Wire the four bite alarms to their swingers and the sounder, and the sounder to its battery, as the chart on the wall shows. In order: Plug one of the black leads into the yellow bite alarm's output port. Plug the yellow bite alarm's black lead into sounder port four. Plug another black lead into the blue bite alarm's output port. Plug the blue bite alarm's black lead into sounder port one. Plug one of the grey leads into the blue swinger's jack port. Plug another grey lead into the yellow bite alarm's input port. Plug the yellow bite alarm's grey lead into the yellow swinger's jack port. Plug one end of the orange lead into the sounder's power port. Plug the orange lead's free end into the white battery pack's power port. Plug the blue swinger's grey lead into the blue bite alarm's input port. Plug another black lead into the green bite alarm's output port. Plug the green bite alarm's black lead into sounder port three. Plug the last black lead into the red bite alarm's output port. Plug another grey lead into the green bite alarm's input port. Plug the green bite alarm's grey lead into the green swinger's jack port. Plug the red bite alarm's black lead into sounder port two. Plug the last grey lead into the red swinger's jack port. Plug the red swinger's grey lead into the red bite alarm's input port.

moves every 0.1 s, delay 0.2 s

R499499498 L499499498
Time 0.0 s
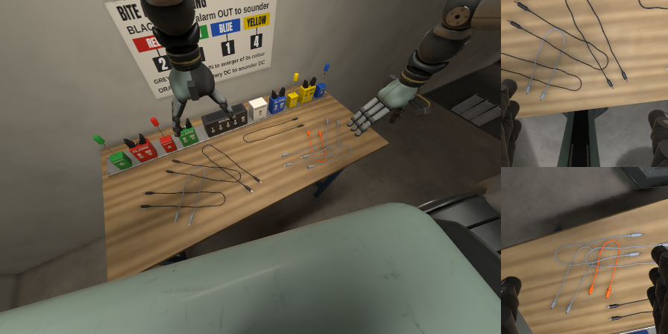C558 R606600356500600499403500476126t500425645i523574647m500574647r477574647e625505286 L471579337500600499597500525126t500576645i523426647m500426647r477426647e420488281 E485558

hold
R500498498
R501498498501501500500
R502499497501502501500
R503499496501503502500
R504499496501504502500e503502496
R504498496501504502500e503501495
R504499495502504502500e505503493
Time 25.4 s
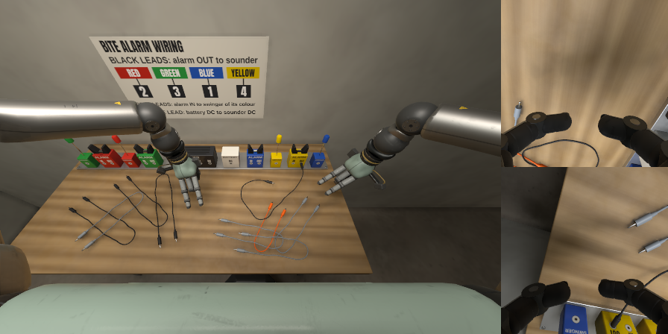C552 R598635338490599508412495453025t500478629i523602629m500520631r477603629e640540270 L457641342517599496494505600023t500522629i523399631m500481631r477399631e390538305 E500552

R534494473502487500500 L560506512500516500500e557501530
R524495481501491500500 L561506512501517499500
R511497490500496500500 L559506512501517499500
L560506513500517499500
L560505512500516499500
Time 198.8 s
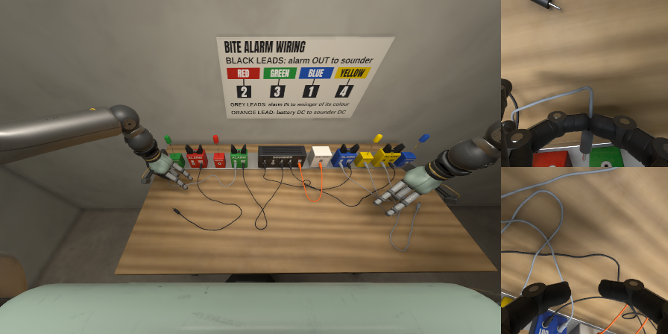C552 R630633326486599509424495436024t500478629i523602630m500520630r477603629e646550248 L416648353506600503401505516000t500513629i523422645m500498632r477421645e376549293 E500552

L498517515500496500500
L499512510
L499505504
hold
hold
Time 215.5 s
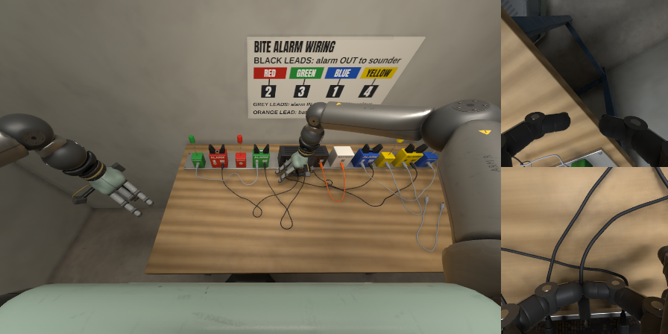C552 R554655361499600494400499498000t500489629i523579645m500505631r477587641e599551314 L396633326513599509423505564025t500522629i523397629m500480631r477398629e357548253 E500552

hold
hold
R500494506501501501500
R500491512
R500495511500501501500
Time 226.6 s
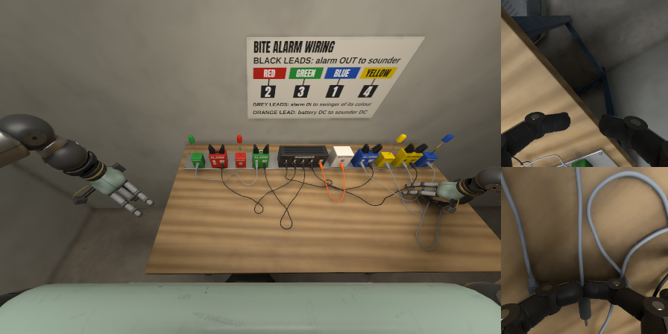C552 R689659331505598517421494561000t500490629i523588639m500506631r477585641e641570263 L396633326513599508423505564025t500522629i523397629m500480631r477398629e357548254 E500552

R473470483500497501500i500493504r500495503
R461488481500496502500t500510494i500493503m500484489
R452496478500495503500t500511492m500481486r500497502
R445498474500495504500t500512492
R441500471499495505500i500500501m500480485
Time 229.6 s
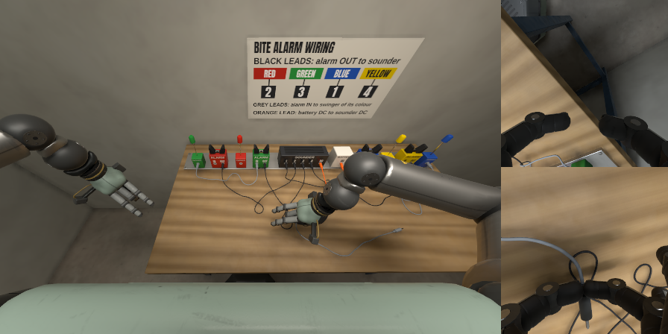C552 R535645307474597504404474512000t500490629i523578645m500506632r477578645e624576290 L396633326513599509423505564025t500522629i523397629m500480631r477398629e357548254 E500552

R454500539499495502500t500511492m500481486e456477543
R457500543499495502500t500513491m500479484e459490532
R459501546500495503500t500514490m500477482e458498526
R462501546500496503500t500515489m500475480
R463501547500496502500
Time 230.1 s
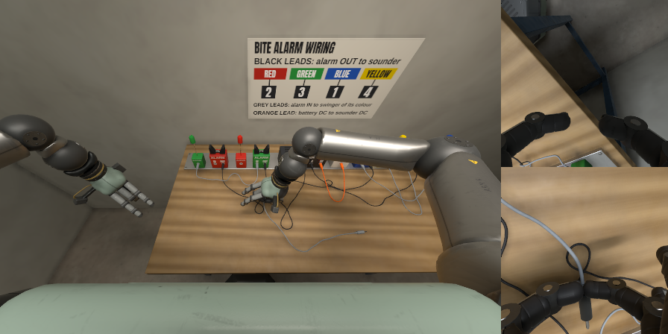C552 R509646329471596499404471504000t500490629i523578645m500506632r477578645e601568312 L396634326513599508423505564025t500522629i523397629m500480631r477398629e358548254 E500552

R463501547500496502500
R470503542500497501500
R480506535500498501500
R489509528
R495511523t500515490m500477482
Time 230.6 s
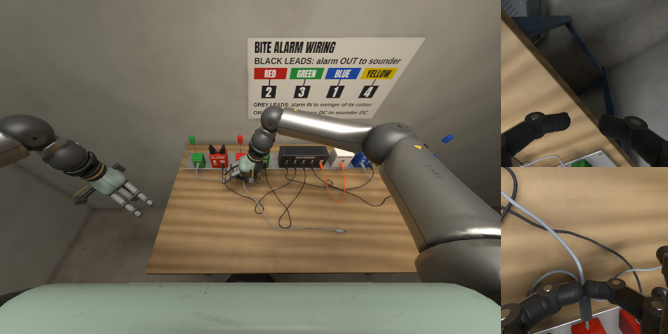C552 R492648353469595495405469498000t500490629i523578645m500506632r477578645e578567320 L396633326513599508423505564025t500522629i523397629m500480631r477398629e358548253 E500552

R499512520t500513491i500499500m500479484r500499500
R501512518t500510494i500498500m500484489r500498501
R501508511t500508495m500487491
hold
Ri500501500r500500499
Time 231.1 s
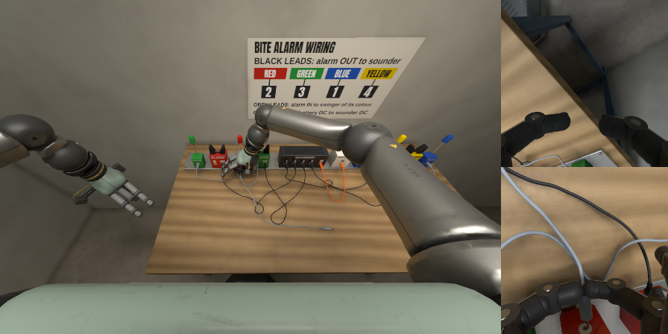C552 R490655363469595495405468498000t500490629i523576646m500506632r477576646e569568321 L396633326513599509423505564025t500522629i523397629m500480631r477398629e358548253 E500552

hold
hold
R501500500499500500500
R501501501497501500500
R501502503497501499500
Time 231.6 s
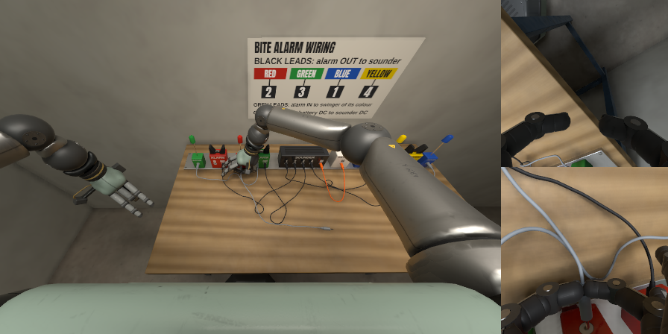C552 R490655364469595495405468498000t500490629i523577646m500506632r477576645e568568321 L396633326513599509423505564025t500522629i523397629m500480631r477398629e358548253 E500552

R501502505
R501500506
R502498506
R502496506502500501500i500501499m500485490r500501500
R502494508503499501500t500510493m500483488
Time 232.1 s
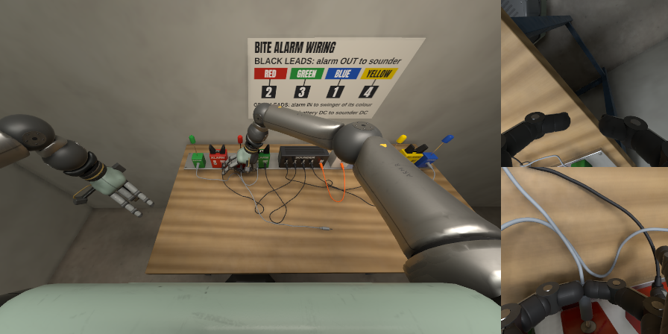C552 R490656366469595492405469500000t500490629i523577646m500506632r477576645e564568322 L396633326513599509423505564025t500522629i523397629m500480631r477398629e358548254 E500552

R502494510505499500500t500512492m500481486r500501500
R502496511507500500500t500513491m500479484
R503497511509502500500t500515489m500477481
R504497510508503501500t500516488m500474479
R504496509506503501500
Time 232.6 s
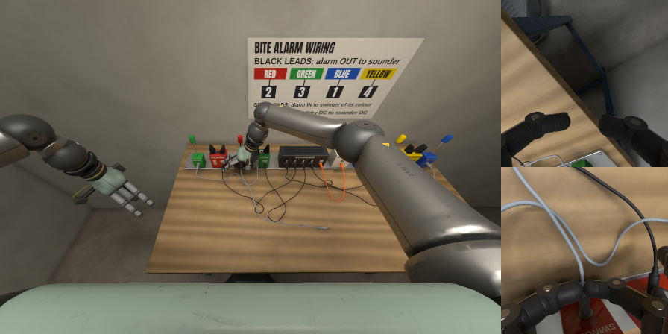C552 R490655370469595500405470496000t500490630i523578645m500507632r477578645e567568322 L396633326513599509423505564025t500522629i523397629m500480631r477398629e358548254 E500552

hold
R501497503501500500500
R499498497499498500500
R499498496e497496501
hold
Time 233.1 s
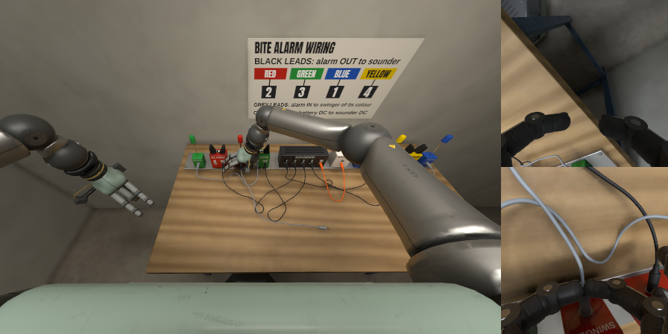C552 R490655369469595504405469496000t500490630i523578645m500507632r477578645e569568321 L396633326513599508423505564025t500522629i523397629m500480631r477398629e358548254 E500552

hold
hold
Rt500517488
Rt500511491i500506498m500481485r500506498
Rt500500496i500516492m500498494r500516491
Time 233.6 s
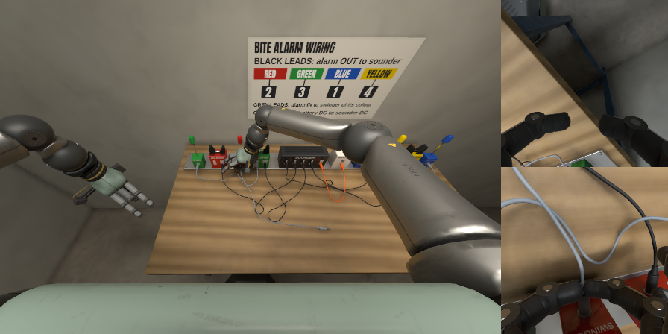C552 R490655368469595503405469496000t500489630i523578645m500506632r477578645e569567321 L396633326513599509423505564025t500522629i523397629m500480631r477398629e358548253 E500552

Rt500491500i500519489m500511498r500514492
Rt500489501i500514490m500514499r500513491
Rt500489501i500508494m500514501r500512491
Rt500494500i500504497m500507501r500510492
Rt500498499
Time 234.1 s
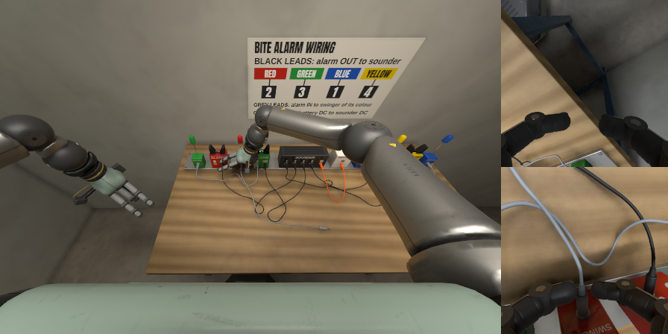C552 R490655368469595503405469495020t500480630i523596635m500518630r477596634e569567321 L396633326513599509423505564025t500522629i523397629m500480631r477398629e358548253 E500552

Ri500504496
hold
Ri500504496
Ri500504496
R501498498i500507494
R501489495
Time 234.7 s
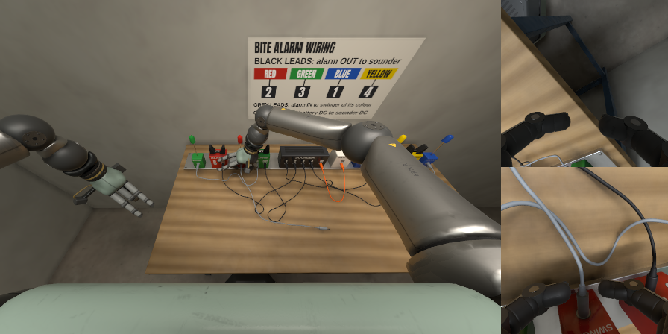C552 R490655368469595503405469495024t500478629i523598633m500520631r477602629e569567321 L396633326513599508423505564025t500522629i523397629m500480631r477398629e358548253 E500552

R503478491i500504496
R514471485500498500500i500501499
R528469480500497499500
R543477480501495498500i500503497
R554489482501493497500i500503497
